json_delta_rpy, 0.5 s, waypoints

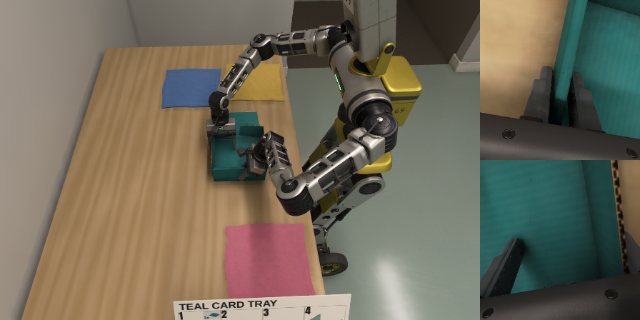R 489 -70 16, -2 26 -96, 100 -2 -3, 81. L 424 84 36, 51 -1 -86, -2 -100 0, 17. Base. Camera 484 865 1128, -4 -61 -79, -100 7 0

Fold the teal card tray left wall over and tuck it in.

{"right": {"position": {"x": 0.1, "y": -0.6, "z": -11.1}, "rotation": {"roll": -0.3, "pitch": -1.4, "yaw": -0.1}, "grip": 0.73}, "left": {"position": {"x": 0.7, "y": 0.5, "z": -1.4}, "rotation": {"roll": -0.1, "pitch": -0.3, "yaw": 0.0}, "grip": 0.12}, "base": {"forward": -0.1, "left": 0.0, "turn_left": 0.0}}
